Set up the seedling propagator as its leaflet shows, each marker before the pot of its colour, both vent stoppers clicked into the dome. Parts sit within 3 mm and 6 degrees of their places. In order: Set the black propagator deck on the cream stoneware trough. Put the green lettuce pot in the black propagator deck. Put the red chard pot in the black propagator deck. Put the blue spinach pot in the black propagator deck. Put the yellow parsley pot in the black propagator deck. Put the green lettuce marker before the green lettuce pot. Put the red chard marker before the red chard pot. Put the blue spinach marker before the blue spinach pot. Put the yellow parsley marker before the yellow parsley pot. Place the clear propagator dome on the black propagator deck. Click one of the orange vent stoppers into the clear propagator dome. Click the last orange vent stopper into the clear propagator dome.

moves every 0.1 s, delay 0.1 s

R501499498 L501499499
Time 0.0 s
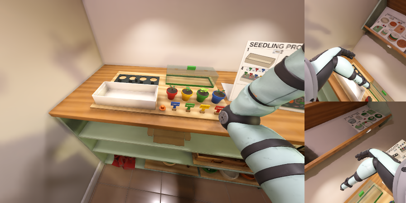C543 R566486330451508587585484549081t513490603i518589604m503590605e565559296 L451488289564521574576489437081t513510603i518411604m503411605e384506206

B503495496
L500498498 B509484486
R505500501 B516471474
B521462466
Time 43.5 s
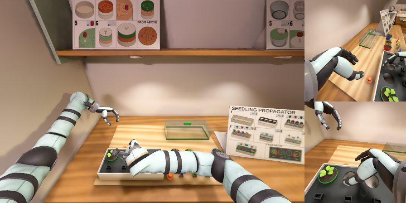C530 R475618330438577516526501597048t513499605i513580606m505537562e573594296 L446599360545576452437489423032t512483604i518439605m504438605e410582293

R549497504500491502500e559486491
R550497504500491502500e558482487
R550497504500491502500e555479482
R550497504500491502500e551477479
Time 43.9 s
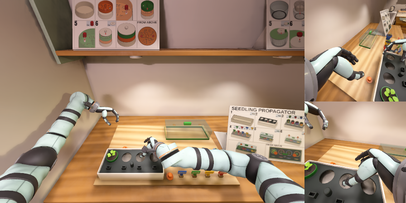C530 R496617332434575508513501599048t513498605i513581606m505537562e598587290 L445599360545576452437489423032t512483604i518439605m504438605e410582293

R550497504500491502500e548474477
R550497504500491502500e542471476
R550498505500492501500e537468475
R549498505500492501500e530464477
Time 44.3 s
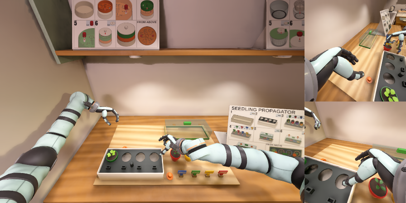C530 R518616334432573499500501600048t513498605i513581606m505537562e617574280 L445599360545576453437489423032t512483604i518439605m504438605e410582293

R547498504500491502500
R541501503500492502500
R533505502500493502500e504460499
R527507502500494501500
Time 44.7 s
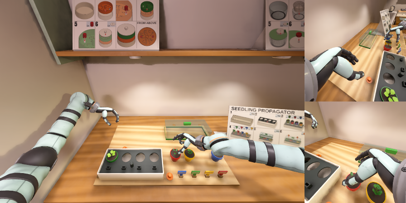C530 R537618336431571491487500599048t513498605i513581606m505537562e624558274 L445599360545576453437489423032t512483604i518439605m504438605e410583293

R522507503500496501500
R516506502500498500500
R507503499
hold
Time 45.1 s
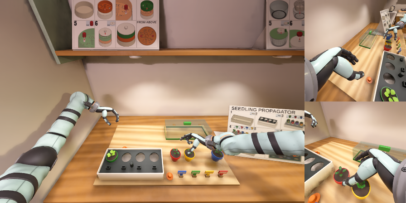C530 R546620337430570488482500598048t513498605i513581606m505537562e619543279 L445599360545576452437489423032t512483604i518439605m504438605e410582293

hold
hold
hold
hold
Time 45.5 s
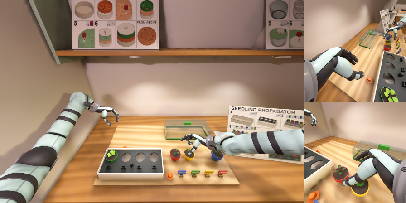C530 R546620337430571487482500598048t513498605i513581606m505537562e619542279 L445599360545576453437489423032t512483604i518439605m504438605e410582293

R498499498
R498499498
hold
R499499498
hold
